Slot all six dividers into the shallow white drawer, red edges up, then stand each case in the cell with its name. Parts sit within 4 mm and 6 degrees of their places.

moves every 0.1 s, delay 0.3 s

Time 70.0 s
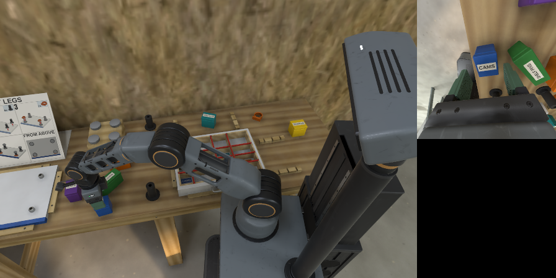C546 R402720380500600500467500594063e477632368

R499506501
R499512501500501499500
R499516501
R499516500
R499513500
R500509500500500500475
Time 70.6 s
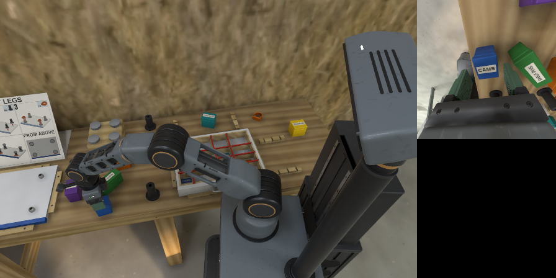C546 R401723380501600500468500595063e476635369

R500505500
hold
R500501500
hold
hold
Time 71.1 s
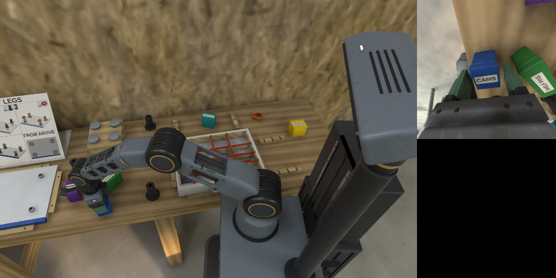C546 R401728380501600500468500595055e474637369

hold
hold
R500491500
R500481500
R500466500
R503457501500501500500
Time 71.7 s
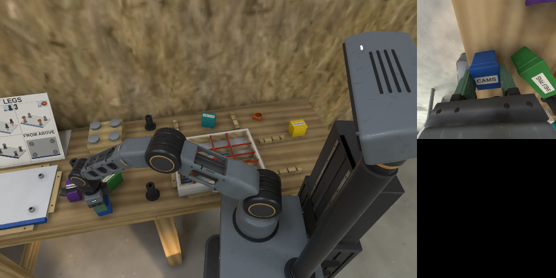C546 R401728380501600500468500595046e475637369

R513457505500507500500
R526465510500514500500
R539478515500521500500
R547489518500527500500
R551496519500531500500
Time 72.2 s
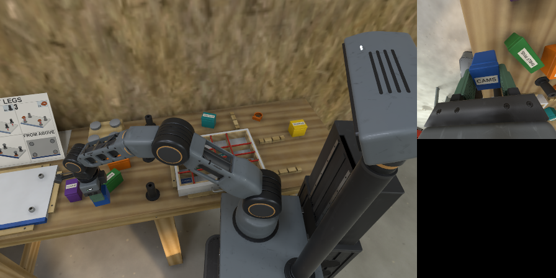C546 R407708382501600500478500597046e483624369

R551499519500532499500
R551500519500534499500
R551500519500535500500
R551500519500535500500
R551500519500536500500
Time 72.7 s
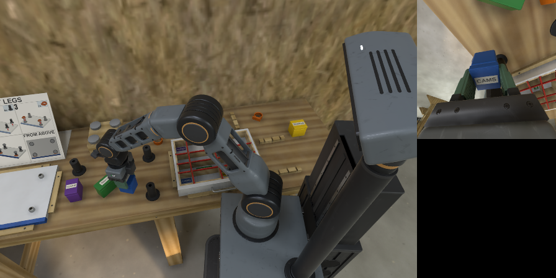C546 R433705392500600500533500594046e502609371

R551500519500535499500
R551501519500533499500
R550503519500531500500
R548506519500528500500
R541511516500522499500
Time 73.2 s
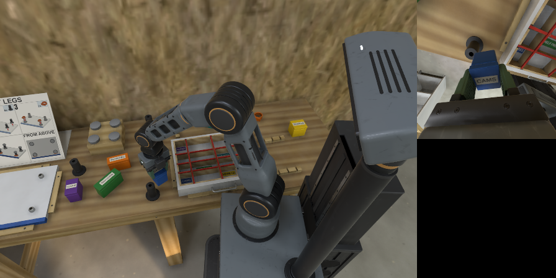C546 R460705403500600499584500555046e519601372

R531515512500517499500
R517516506501509499500
R506514502501503500500
R500508500
R499503501
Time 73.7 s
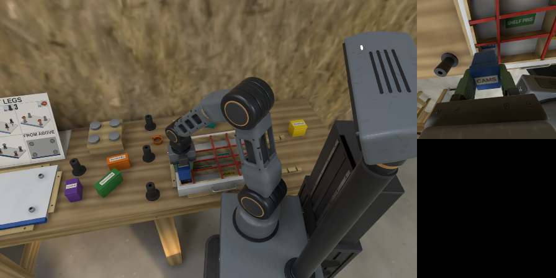C546 R479711410500600500598500521046e525600373

hold
R500500500
hold
hold
hold
R500501499499500499500
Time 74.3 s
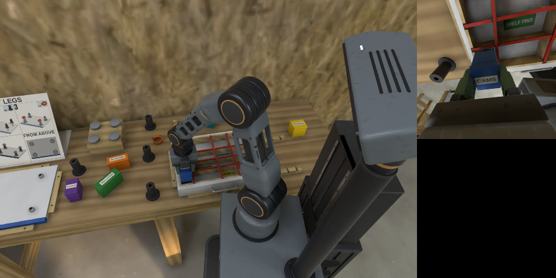C546 R479714410500600500598500521046e524600374

R500503499499501499500
R500506500
R500508500
R500510500
R500512500
R500515500
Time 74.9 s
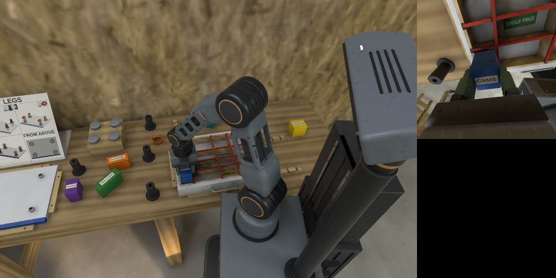C546 R479716410501600499598500520046e522601376

R500517500
R500516500
R500513500
R500507500
hold
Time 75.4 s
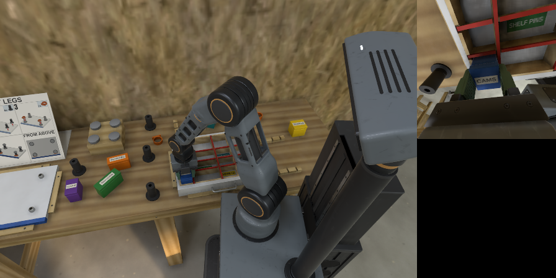C546 R479724410501600499598499520046e516604380

hold
R500500500
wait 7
R500500500500500500510
hold
hold
hold
hold
hold
R500498500
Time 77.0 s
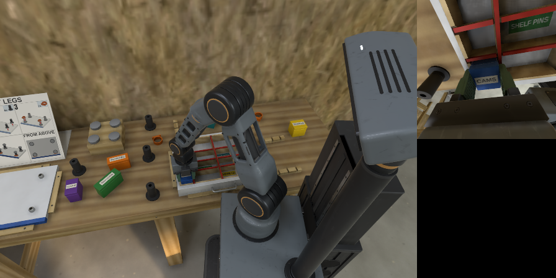C546 R479726410500600499598500520049e515605381

R500489500
R496480501500503500500
R482474505500511500500
R466474511500518500500
R454482515500523500500
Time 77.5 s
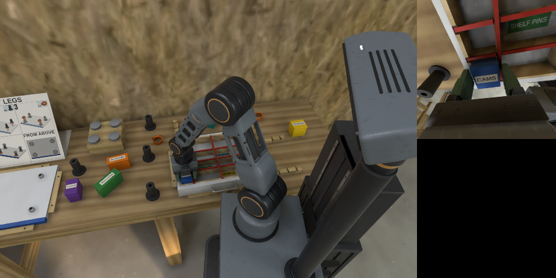C546 R479723410501600499598500520056e518603379

R449491516500527500500
R447496516500529500500
R447498516500531500500
R447500516500532500500
R446501517500532501500
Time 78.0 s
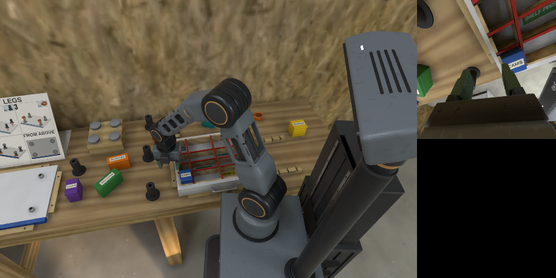C546 R458713416501600499598499480056e509608381

R446500517501531501500
R447500517501530501500
R447503517500529501500
R449505516500527501500
R455509514500522501500
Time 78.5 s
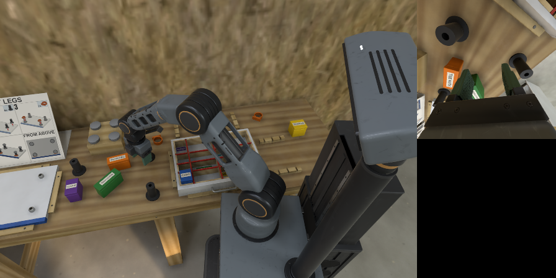C546 R429713425501600500571499429056e491623388

R464512511501517501500
R478513507501511501500
R490512503500505501500
R497507501500502500500
hold
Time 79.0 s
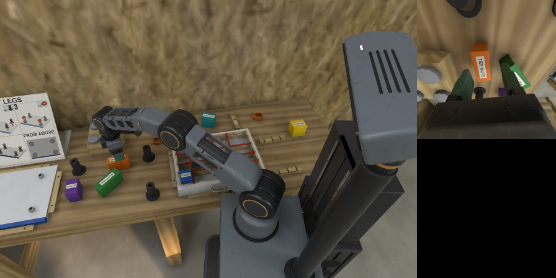C546 R406717432500600500536500407056e478647393

hold
hold
hold
R500506502
R500511502
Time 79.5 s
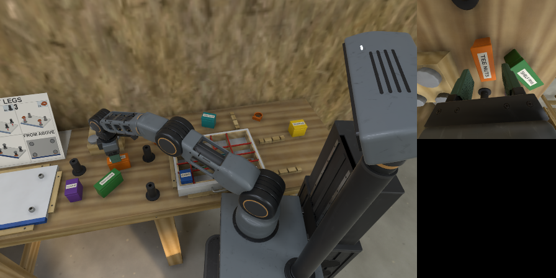C546 R404720432500600500533500406056e477649393

R500516502
R500516501500500501500
R500514500
R500509500500500500474
R499505500
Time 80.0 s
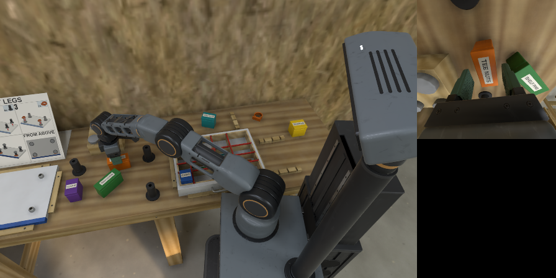C546 R404726433500600500533500406056e476652394

hold
R500501500
hold
hold
hold
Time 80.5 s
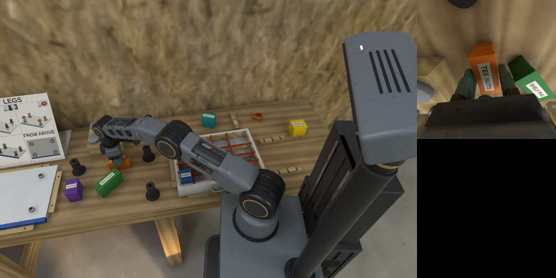C546 R404728433500600500533500406039e476654394

hold
R500491500
R500479500
R500463500
R503453500500499500500
R517456500500491500500
R534467500500483500500
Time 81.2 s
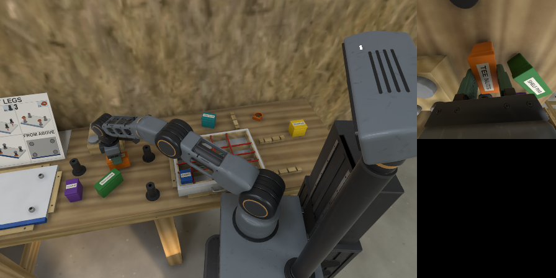C546 R404723433500600500533500406039e477650394

R547480501500476500500
R554490501500471499500
R557497501500468499500
R558499501500466499500
R557500502500464499500
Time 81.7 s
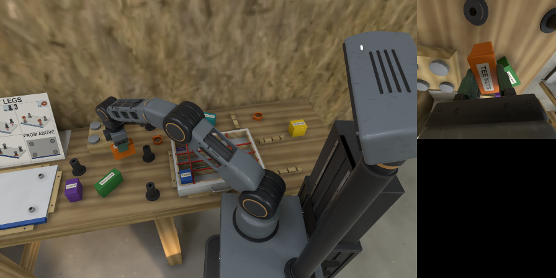C546 R419706433499600500558501419039e491626391

R557500502500463499500
R557500502500462500500
R557500501500461500500
R557500501500460499500
R556500502500460499500
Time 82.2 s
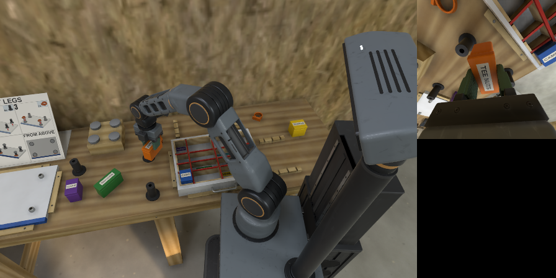C546 R450705434499600500596501471039e509610387

R555500502500460499500
R556499502501460499500
R556499502501460499500
R556500502500460499500
R557500502500461499500
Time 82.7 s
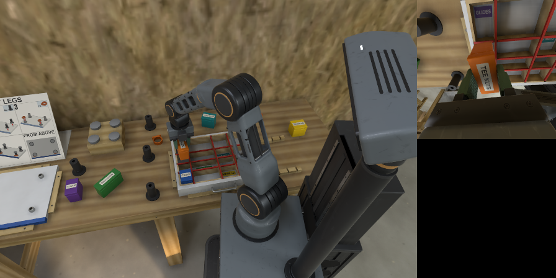C546 R480705435499600500590501544039e525602382

R557500502500462499500
R557500502500464499500
R557500502500465499500
R557502502501467499500
R556505502501470499500
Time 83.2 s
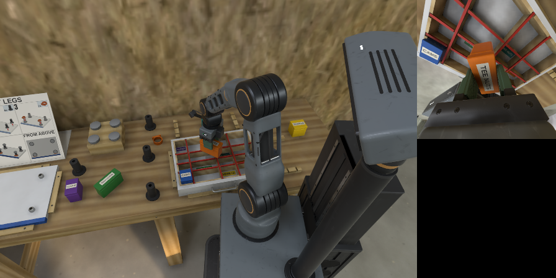C546 R511705436499600500538501592039e536599376

R548509503500475499500
R537514502500481499500
R521516502500489499500
R507514501
R500509501
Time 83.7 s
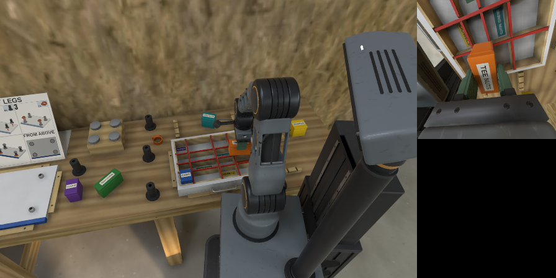C546 R538708437499600500485500599039e542599377

R500504501
hold
hold
hold
hold
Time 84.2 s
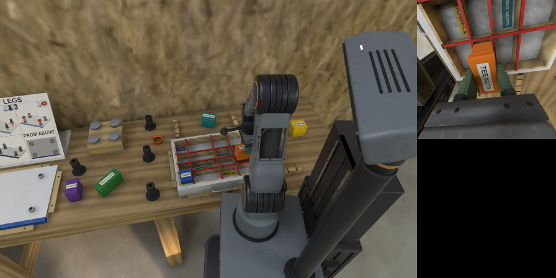C546 R542714437500600500479500598039e542600381

hold
R500501499500501500500
R501503498
R501505498499501499500
R500507499
R500510500500500500500
R500512500
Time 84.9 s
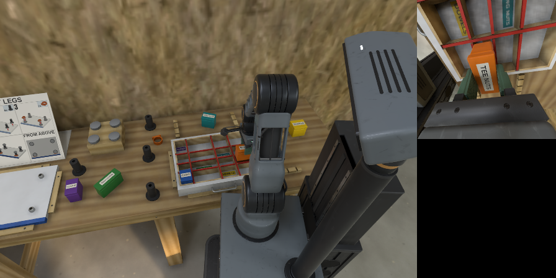C546 R542715437501600499480501598039e542600382

R500515500
R500516500
R500515500
R500512500
R500507500
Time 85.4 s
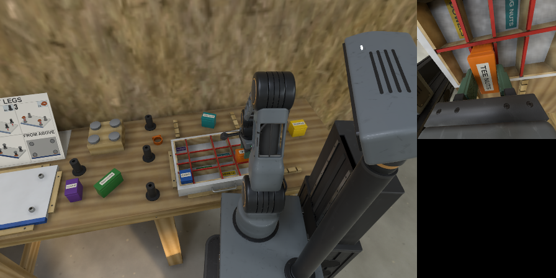C546 R542722437501600499480501598039e542602388

hold
hold
R500501500500500500510
hold
hold
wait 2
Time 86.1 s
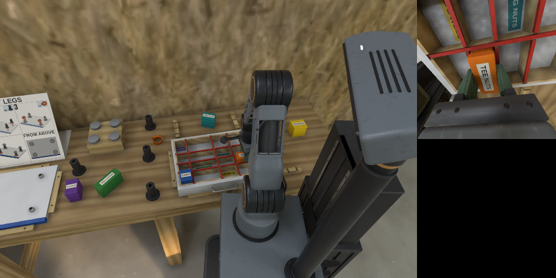C546 R542726437501600499480501598039e542604392

hold
R500494500
R500484500
R508475506500500498522
R521471516501500496500
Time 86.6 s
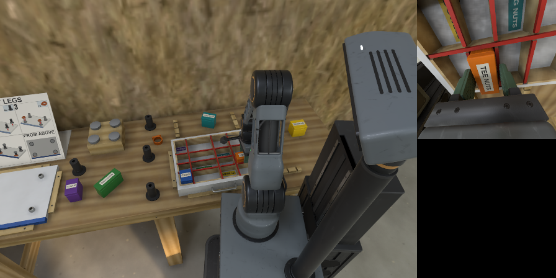C546 R542726437501600499480501598049e542603391

R533475525501500495500
R541484530501500493500
R545491533501500492500
R545496534502500492500
R546499535502500492500
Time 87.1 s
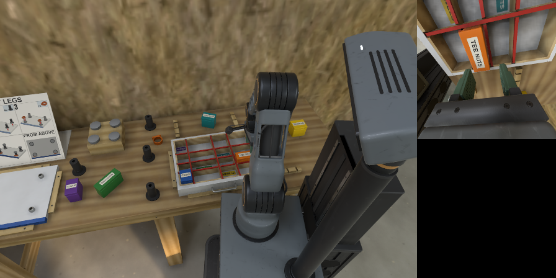C546 R552713445506600501480500598058e545602387

R546500535502500491500
R547500535502500491500
R546500535502500491500
R546501535502500491500
R546503535502500492500
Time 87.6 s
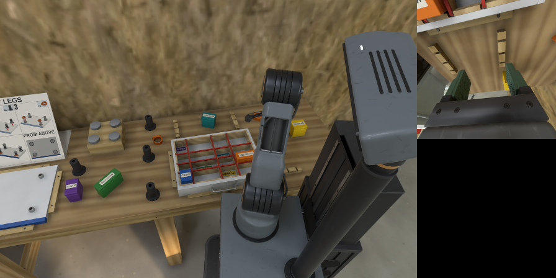C546 R577712463521598504480501598071e552608399

R542506532502500493500
R536509528502500494500
R526512520501500496500
R514513511501499497500
R505511505
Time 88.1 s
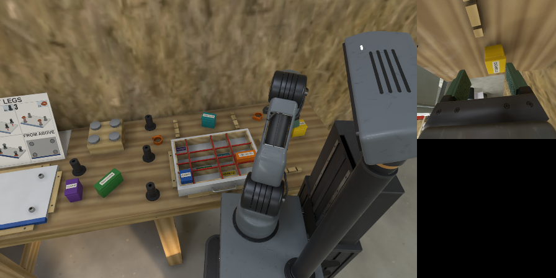C546 R600713481534594506480501598071e561620412

hold
hold
R500500500
hold
R502503500
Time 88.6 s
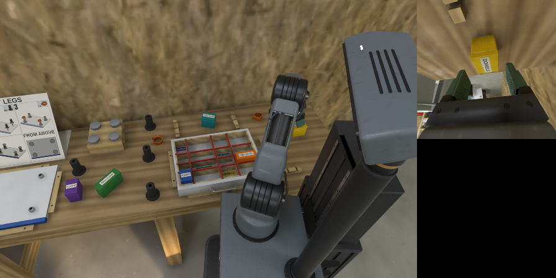C546 R606718486537593507480500598071e563624415

R504509501500501500500
R506514502
R506517502
R506516501
R505512501
R503507501500500500475
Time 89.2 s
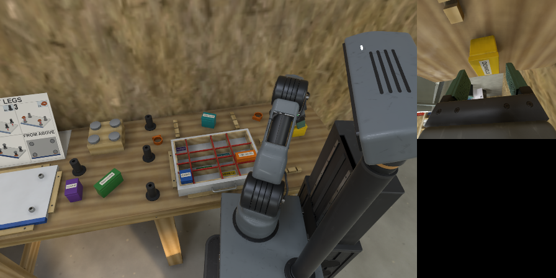C546 R608722486537593507480500598071e565628417

R501504500
hold
hold
R500500500
hold
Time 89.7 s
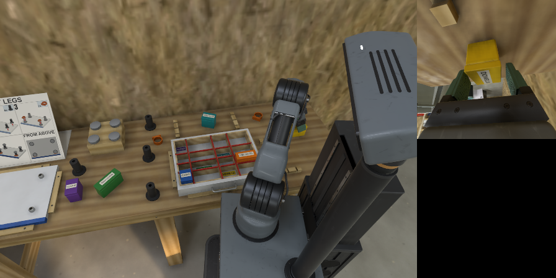C546 R610727487537593507481500598070e566630419

hold
hold
hold
R500491500
R500480500
R500466499
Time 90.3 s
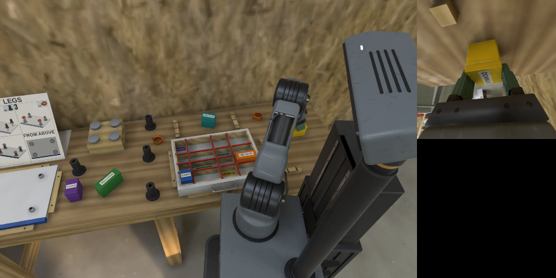C546 R610727487537593507481500598054e566630419

R498458498
R488458491
R476466482
R466479474
R460490469
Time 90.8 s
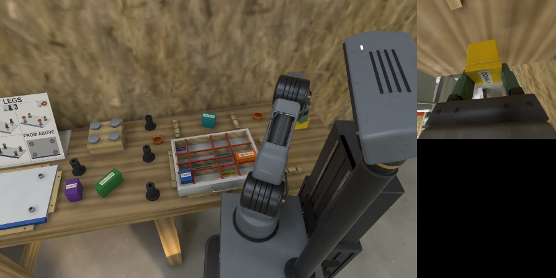C546 R608710485537593507480500598054e563621412

R456497466
R456499465
R456501466
R456501467
R456501466
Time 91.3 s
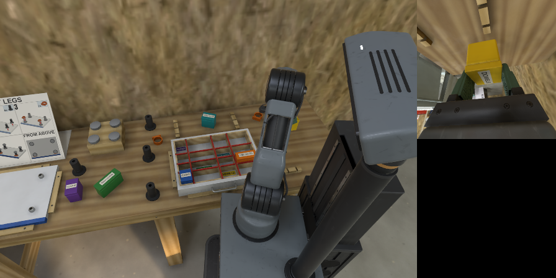C546 R587703468537593508480500598054e552607397

R456501466
R456501466500499500500
R455501466
R456501466
R456501466
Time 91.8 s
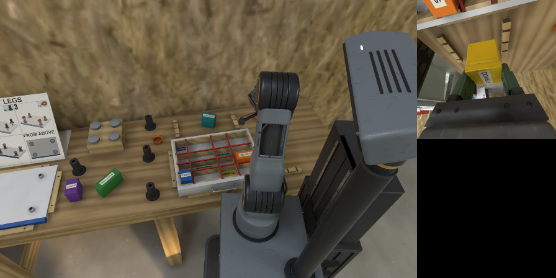C546 R564703450537592508480500598054e543600383

R456502466499500501500
R455502466
R456503467
R458506468
R464512472
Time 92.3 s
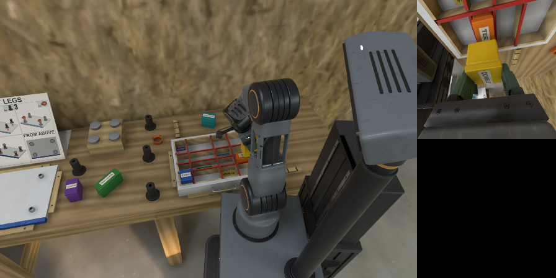C546 R540704432538592508479500598054e539597370

R472516479
R485517489
R495515496
R499510499
R499504500
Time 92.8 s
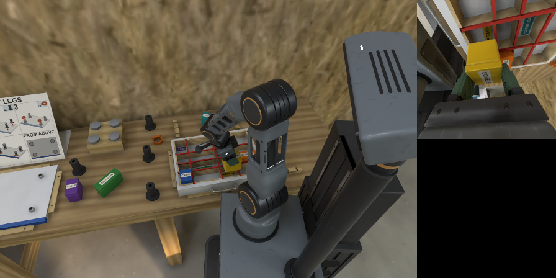C546 R524710419537592508479500598054e535598370

hold
hold
R500502500
R499504500
R499506500
R500507500
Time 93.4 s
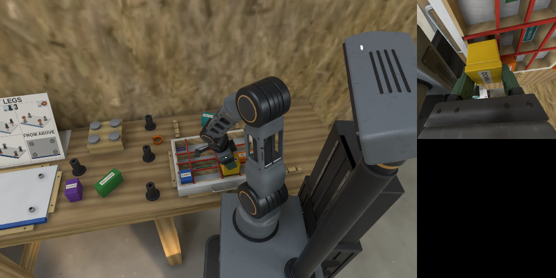C546 R524712419537593507479500598054e534598372

R500510500
R500513500
R500515500
R500516500
R500516500
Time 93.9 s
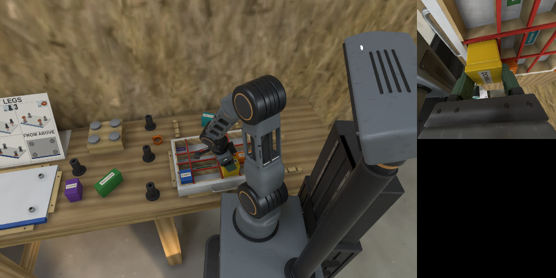C546 R524717419537593507480500598054e531600377

R500514500
R500508500
R500502500
hold
hold
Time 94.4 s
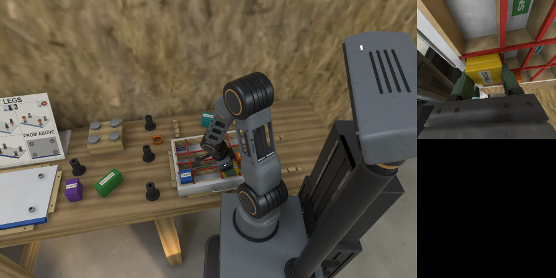C546 R524724419537593507480501598054e526602383

R500500500
hold
hold
hold
R500500500500500500511
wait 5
